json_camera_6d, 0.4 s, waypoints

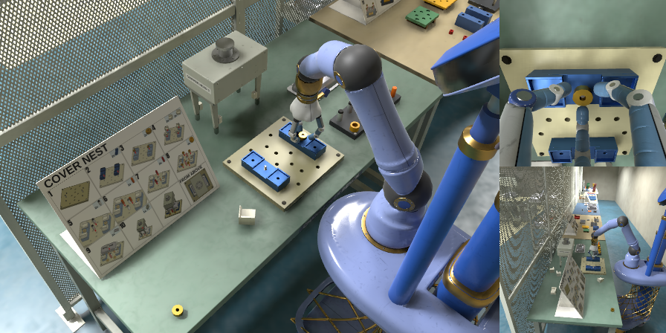R 163 -98 1506, 0 65 76, 27 73 -63, 34, tips 0 -25 146, 22 13 146, -22 12 146. Base. Camera 1146, 0 -65 -76
{"arm": {"position": [0.163, -0.098, 1.506], "rotation": [0.963, -0.204, 0.176, 0.269, 0.728, -0.631], "gripper": 0.034, "thumb": [0.000, -0.025, 0.146], "index": [0.022, 0.013, 0.146], "middle": [-0.022, 0.012, 0.146]}, "base": [0.000, 0.000, 0.000]}

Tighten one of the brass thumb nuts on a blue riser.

{"arm": {"position": [0.163, -0.104, 1.500], "rotation": [0.823, -0.429, 0.372, 0.567, 0.622, -0.539], "gripper": 0.035, "thumb": [0.000, -0.026, 0.146], "index": [0.022, 0.013, 0.147], "middle": [-0.022, 0.012, 0.146]}, "base": [0.000, 0.000, 0.000]}
